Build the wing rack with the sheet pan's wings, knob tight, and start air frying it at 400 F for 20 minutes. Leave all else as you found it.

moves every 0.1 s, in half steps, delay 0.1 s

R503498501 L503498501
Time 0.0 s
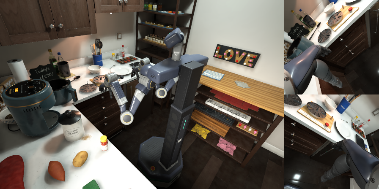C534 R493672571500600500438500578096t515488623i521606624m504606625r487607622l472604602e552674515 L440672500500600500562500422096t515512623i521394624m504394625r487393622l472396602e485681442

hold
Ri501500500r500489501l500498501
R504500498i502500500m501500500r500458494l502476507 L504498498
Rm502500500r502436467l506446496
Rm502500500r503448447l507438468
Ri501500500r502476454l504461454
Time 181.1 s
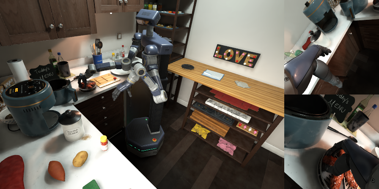C534 R368690551491599491413497549035t514519624i524568626m506570625r490542556l478542551e472633565 L475652464500600500597500526096t515512623i521394624m504394625r487393622l472396602e546661483

R502480504
R502460504
R505432509500502500500t500501500i500504500m500501500r500499502l500499501
R509414522502506499500t500502500r501497503l501497503e512458484
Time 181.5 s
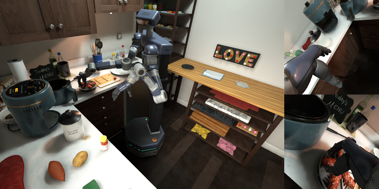C534 R368684551491599491413497549036t514519624i524568626m506571625r490542556l478542551e473629563 L475652464500600500597500526096t515512623i521394624m504394625r487393622l472396602e546661483

R521420552502510499500r500498506l501498505e523462483
R535442583502516499500r500499504l501499503e535478486
R543468602502520499500r500500503l500500502e536494490
R545490610504522498500t500501500r500500502l500500502e531504495
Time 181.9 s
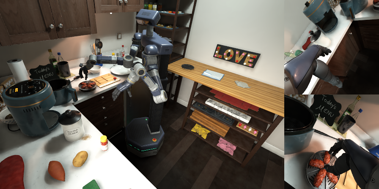C534 R374668565491599493418496557036t515521624i524572626m506572625r490540562l479539555e480624560 L475652464500600500597500526096t515512623i521394624m504394625r487393622l472396602e546661483

R545500610504524498500r500500502e526508498
R545500610504526498500r500500502e518508500
R546500612503528496500r500500502l501500502e507508501
R546500612503528496500r500500502e503506501
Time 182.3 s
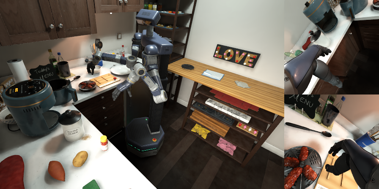C534 R384668589491600496430496571035t515522624i524572626m506572625r490540564l478539557e485625559 L475652464500600500597500526096t515512623i521394624m504394625r487393622l472396602e546661483

R545500610503530496500r500500502e496506502
R545500610504532495500l500500501e488502502
R545500610504532495500
R545498610503532496500
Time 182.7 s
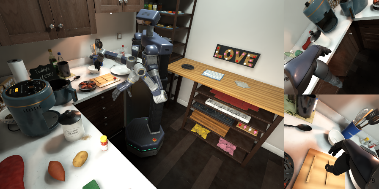C534 R394668613494600500449497586035t515522624i524572626m506572625r490540566l479539559e483626560 L475652464500600500597500526096t515512623i521394624m504394625r487393622l472396602e546661483

R544500613503534496500
R544500613503536496500e454500511
R545500610502536495500e446494513
R545498610502534495500e438498519
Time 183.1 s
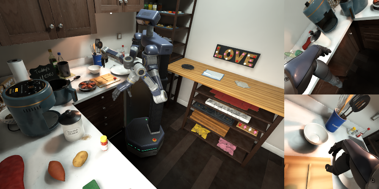C534 R404668637497600503473497596035t515522624i524572626m506572625r490540566l479539559e473626562 L475652464500600500597500526096t515512623i521394624m504394625r487393622l472396602e546661483

R545500610502534495500e429502529
R545500610500536496500e422504537
R544500613501536497500e419500543
R544500613501534497500e415498554
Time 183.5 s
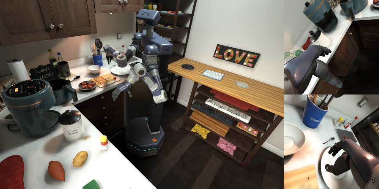C534 R415668661501600503500497600035t515522624i524572626m506572625r490540566l479539559e455626570 L475652464500600500597500526096t515512623i521394624m504394625r487393622l472396602e546661483

R545500610500534496500e415500566
R545498610500534496500e418500575
R546500612500534496500e420496588
R546500612500532496500e427498597
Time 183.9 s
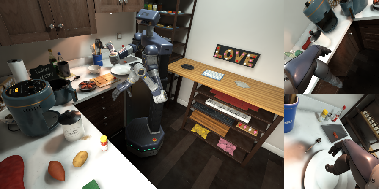C534 R425668686505600502526497596035t515522624i524572626m506572625r490540566l479539559e437625588 L475652464500600500597500526096t515512623i521394624m504394625r487393622l472396602e546661483

R544500613500530496500e435500604
R546500612500530496500e446502615
R546500612499530498500e456498618
R547500611499528498500e468496619
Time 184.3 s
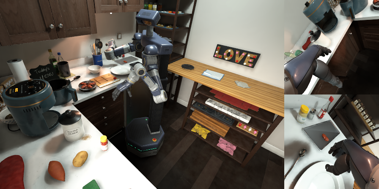C534 R435668710509600499548497588035t515522624i524572626m506572625r490540566l479539559e424624613 L475652464500600500597500526096t515512623i521394624m504394625r487393622l472396602e546661483

R547498611501526497500e480496624
R547500611501526497500e491496625
R546504609499524498500e504496622
R544512604499520498500e515500619
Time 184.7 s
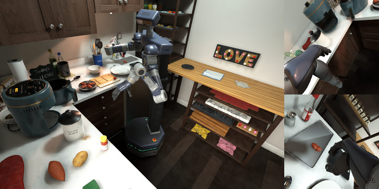C534 R445668734511599495565497576035t515522624i524572626m506572625r490540566l479539559e422623642 L475652465500600500597500526096t515512623i521394624m504394625r487393622l472396602e546661483

R534542577500518500500e522516588
R520568546500514500500e523530556
R508562519500508500500
R504542503
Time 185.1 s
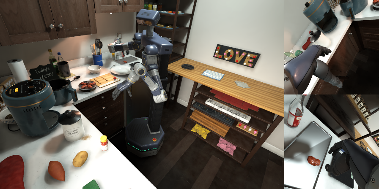C534 R451679749511599493574497567035t515522624i524572626m506572625r490540566l479539559e427628656 L475652465500600500597500526096t515512623i521394624m504394625r487393622l472396602e546661483

R504522498
hold
hold
R502498499
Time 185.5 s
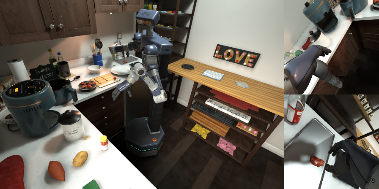C534 R452683749511599493574497567035t515522624i524572626m506572625r490540566l479539559e428629656 L475652465500600500597500526096t515512623i521394624m504394625r487393622l472396602e546661483

R500500500t500496500i500504500m500504500
R499508498500496500500t500495500i500505500m500505500
R499520498500490500500
R495534498500482500500
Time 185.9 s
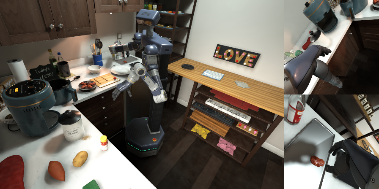C534 R451684749511599493573497569043t515518624i524576626m506576625r490540566l479539559e428631655 L475652465500600500597500526096t515512623i521394624m504394625r487393622l472396602e546661483

R495548498500478500500
R496554497500486500500e506524490
R500554500e509522500
R501542502e510520502
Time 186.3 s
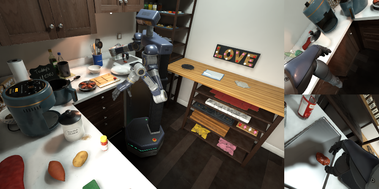C534 R450695749512599494564497577045t515517624i524577626m506577625r490540566l479539559e429636653 L475652465500600500597500526096t515512623i521394624m504394625r487393622l472396602e546661483

R502526499e506514499
R502510499e503506496
R502504499e501502497
Rt501499500e501502497
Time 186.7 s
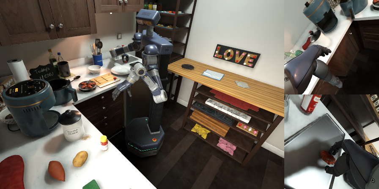C534 R450700749512599495564497577045t514517624i524577626m506577625r490540566l479539559e430638653 L475652465500600500597500526096t515512623i521394624m504394625r487393622l472396602e546661483

hold
Rt501505500i500495499m500496500
Ri500494499
Ri500495500m500495500
Ri500496500m500496500
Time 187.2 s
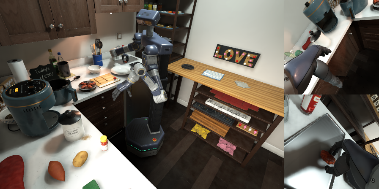C534 R450700749511599495564497577039t514519624i524572625m506574625r490540566l479539559e430638653 L475652464500600500597500526096t515512623i521394624m504394625r487393622l472396602e546661483

Rt501504500i500496500m500496500
Rt500504500i500495500m500496500
Rt500504500i500496500m500496500
Rt500501500i500501500m500496500
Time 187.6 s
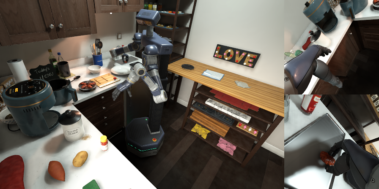C534 R450700749511599495564497577033t514520624i524568625m506569625r490540566l479539559e430638653 L475652464500600500597500526096t515512623i521394624m504394625r487393622l472396602e546661483

Rt501500500m500495500
Rt501505500i499498500m500499500
Rt501510499i499495500m500498499r500500497l500501498
Rt501512498i499494499l501500497
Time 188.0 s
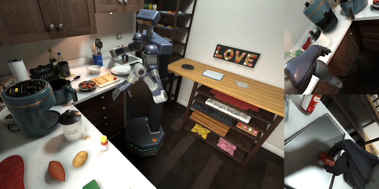C534 R450700749511599495564497577032t515520625i524567625m506567625r490540566l479539559e430638653 L475652465500600500597500526096t515512623i521394624m504394625r487393622l472396602e546661483

Rt501512498i500495499m500496498r500500497l501501497
Ri500494499m500495499r500500497l501501498
Rr500500497l501500498
Rm500495499r500500497l500500498
Rr500500497l500500498
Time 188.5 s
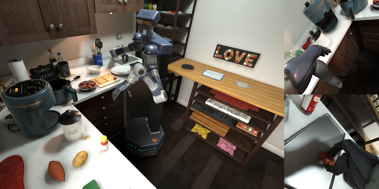C534 R450700749511599495564497577030t514522624i524566626m506566625r490540561l479540555e430638653 L475652465500600500597500526096t515512623i521394624m504394625r487393622l472396602e546661483

hold
R503502501r500501497l500501498
R503486501
R503464501
R502432499r500501499l500501498e485466492
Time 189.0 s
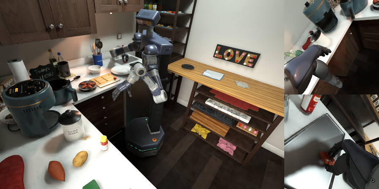C534 R450698749512599494564497577030t515522624i524566626m506566625r490541557l479541552e429636653 L475652465500600500597500526096t515512623i521394624m504394625r487393622l472396602e545661483

R501408497e480452492
R498394492500498500500e480450488
R492394481500496500500r499501499e480450479
R477420453500488500500e478464446
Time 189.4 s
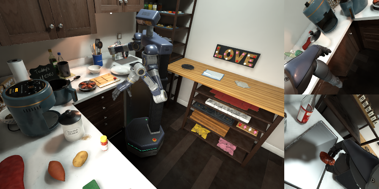C534 R449677748512599495563497577030t515522624i524566626m506566625r490541557l478542551e425625650 L475652465500600500597500526096t515512623i521394624m504394625r487393622l472396602e546661483

R463454422500478500500e479478409
R453480403500474500500e487494387
R450494397500472500500e500504385
R450500397499470498500e511504383
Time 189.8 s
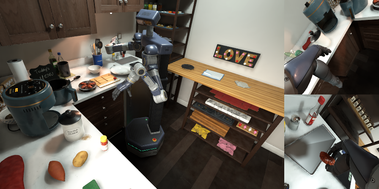C534 R440668730512599497550496587030t515522624i524566626m506566625r490542556l478542551e422623627 L475652465500600500597500526096t515512623i521394624m504394625r487393622l472396602e545661482

R450500397499470498500e520500385
R448500398500468500500e530504391
R448502398498466501500e539502393
R450502397498464501500e547498400
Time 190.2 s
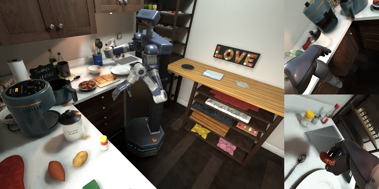C534 R428668707513599501527496596030t515522624i524566626m506566625r490542556l478542551e428624602 L475652465500600500597500526096t515512623i521394624m504394625r487393622l472396602e546661483

R450498397500462500500e556500405
R450500397499462498500e559496414
R452502396497460499500
R453500398498458501500
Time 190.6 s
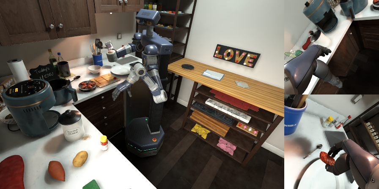C534 R416668684512599504498496600030t515522624i524566626m506566625r490542556l478542551e442623581 L475652464500600500597500526096t515512623i521394624m504394625r487393622l472396602e546661483

R455500397500456500500
R456500396500456500500e570492445
R456500396498454501500
R458500395497454499500
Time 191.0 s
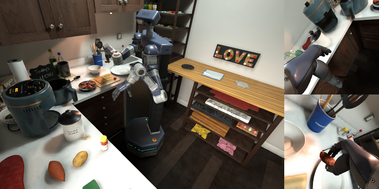C534 R405668661510599509464496593030t515522624i524566626m506566625r490542556l478542551e458623568 L475652464500600500597500526096t515512623i521394624m504394625r487393622l472396602e546661483

R460500395497452499500
R462500394498452501500e558492474
R463500395500452500500e553486476
R463500395500452500500e545490483
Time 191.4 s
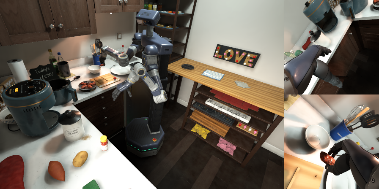C534 R395668637507599511433496574030t515522624i524566626m506566625r490542556l478542551e471621562 L475652464500600500597500526096t515512623i521394624m504394625r487393622l472396602e546661483

R464500394498452501500e538488487
R464500394498452501500
R464500394498452501500
R464498394498452501500e515486494
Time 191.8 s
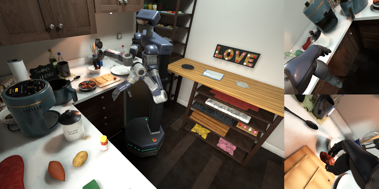C534 R386669612502599513410496544030t515522624i524566626m506566625r490542556l478542551e478620559 L475652464500600500597500526096t515512623i521394624m504394625r487393622l472396602e546661483

R466500393500452500500t502511498i499495498r500501500e507484496
R466500393500452500500
R468502397498454501500
R472516417498462501500
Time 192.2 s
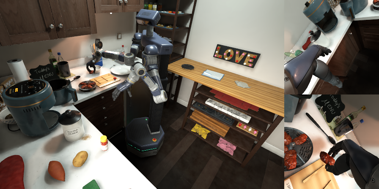C534 R378669588498599513400497508030t515522624i524566625m506566625r490543556l478542551e479618559 L475652464500600500597500526096t515512623i521394624m504394625r487393622l472396602e546661483

R481532442498472501500e488508504
R491538471497484499500e488508504
R498534492
R500520500
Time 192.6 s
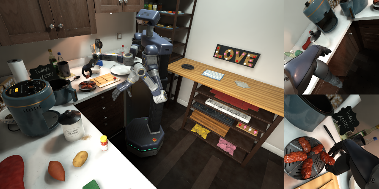C534 R374676576496599512401497490030t515522624i524566625m506566625r490543556l478542551e477620560 L475652464500600500597500526096t515512623i521394624m504394625r487393622l472396602e546661483

R502506504
hold
hold
hold
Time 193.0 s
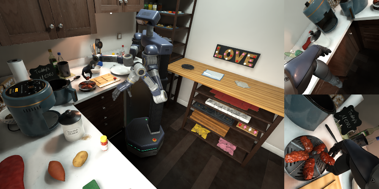C534 R374678576496599512401497490030t515522624i524566625m506566625r490543556l478542551e477621560 L475652464500600500597500526096t515512623i521394624m504394625r487393622l472396602e546661483

hold
R500498504
R501498506
hold
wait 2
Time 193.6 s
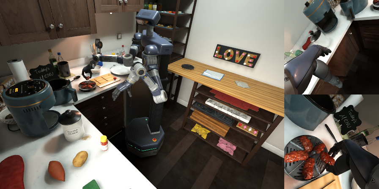C534 R374677577496599512401497490030t515522624i524566625m506566625r490543556l478542551e477621560 L475652464500600500597500526096t515512623i521394624m504394625r487393622l472396602e546661483

R500514504501498502500
R500532504501494502500t500510498
R500544504
R501548502e492520506
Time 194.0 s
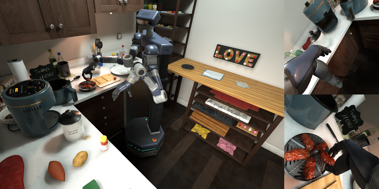C534 R373684577495599512401497488030t515522624i524566625m506566625r490543556l478542551e477624561 L475652464500600500597500526096t515512623i521394624m504394625r487393622l472396602e546661483

R501540502
R502526504
hold
hold
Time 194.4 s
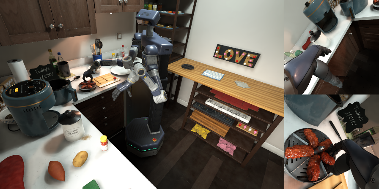C534 R373690577495599512401496488030t515522624i524566625m506566625r490543556l478542551e476627561 L475652464500600500597500526096t515512623i521394624m504394625r487393622l472396602e546661483

hold
R501500502
Rt500508499i499496500m500496499 L503496505
Rt500503500i500499500m500499500 L508488511
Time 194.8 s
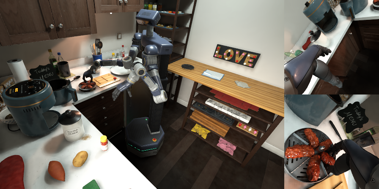C534 R373690577495599512401496488030t515522624i524566625m506566626r490543556l478542551e476627561 L475652465500600500597500526096t515512623i521394624m504394625r487393622l472396602e546661483

Rt500499500i500501500m500501500 L517476520
Rt500498500i500502500m500502500 L523468526
R502496504t500497500i500503500m500503500 L525464530
R502484504 L525464530
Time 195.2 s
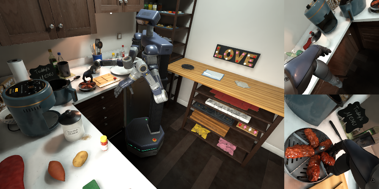C534 R373690577495599512401496488034t515519625i524569626m506569626r490543556l478542551e476627561 L479646469500600500597500526096t515512623i521394624m504394625r487393622l472396602e547658480

R501466502 L525464530
R503442501t500502500i500502500m500503500r500499502l500498504 L525464530
R502422504r500498506l500499503e500456491 L525464530e517466480
R502410508r500499504l501498506e497448490 L521468527e523464483
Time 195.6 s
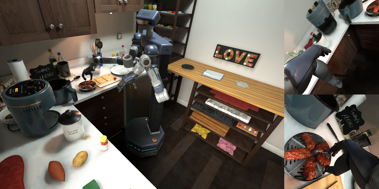C534 R373678577495599512401496487037t515520625i524571626m506572626r490542558l478540553e477621560 L485638475500600500597500526096t515512623i521394624m504394625r487393622l472396602e549652476

R502408517t500502500i500501500l500500504e494450494 L518474522e520470487
R504414534r500498503e492454498 L510484515e511482492
R504424554r500498504l500500502e487458500 L504494507
R505444574e480466504
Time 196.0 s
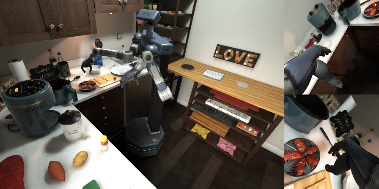C534 R374659584495599512401496488036t515521625i524572626m506573626r490540563l478540557e475610559 L487634478500600500597500526096t515512623i521394624m504394625r487393622l472396602e552648474

R507462585e471470509
R507474587r500501501l501500501e467474511
R508484579r500501501e467484511
R506490562r500501501e472488511 Le499500498
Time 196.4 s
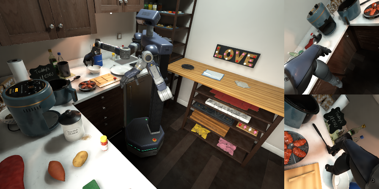C534 R376653602495599512401496488036t515521625i524572626m506573626r490540565l479540559e469605561 L487634478500600500597500526096t515512623i521394624m504394625r487393622l472396602e552648475

R504494541l500499501
R504496520
hold
hold
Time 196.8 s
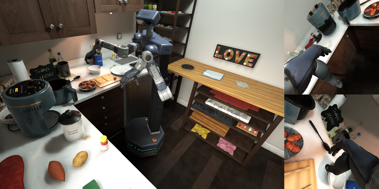C534 R376652607495599512401496488036t515521625i524572626m506573626r490540566l478539560e466603562 L487635478500600500597500526096t515512623i521394624m504394625r487393622l472396602e552648474

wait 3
L502498504
L503496505
hold
hold
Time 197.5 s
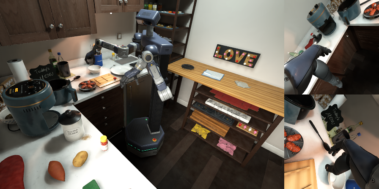C534 R376652607495599512401496488036t515521625i524572626m506573626r490540566l478539560e466604562 L487634478500600500597500526096t515512623i521394624m504394625r487393622l472396602e552648474

hold
B500502499
B502507494
B505514488
B507521482
